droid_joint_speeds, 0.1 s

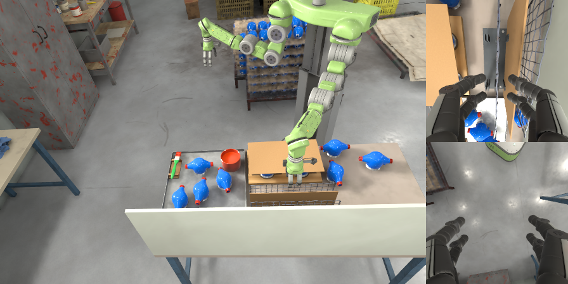R joints 68 9 85 19 117 151 15, 261 -649 284, 0 0 -100, 84 55 0, 111, tips 19 -64 146, 18 64 147, -18 64 147, -18 -64 147. L joints 18 58 30 14 44 -126 -108, 673 386 271, 0 1 -100, 70 71 1, 38, tips 18 27 146, 18 -27 146, -18 -27 147, -18 27 146. Torso joints 715. Base. Camera 1358 822 1396, -38 -57 -73, -74 66 -12

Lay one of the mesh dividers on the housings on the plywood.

[0.00, 0.00, 0.00, 0.00, 0.00, 0.00, 0.00, 0.11, 0.000, 0.000, 0.000, 0.000, 0.000, 0.000, 0.000, 0.000, 0.000, 0.000, 0.000, 0.000, 0.01, 0.09, -0.31, 0.04, -0.11, 0.21, -0.10, 0.77, 0.000, -0.010, 0.000, 0.000, 0.000, 0.000, 0.000, 0.010, 0.000, 0.000, 0.000, 0.000, 0.000, 0.000, 0.000, 0.00]
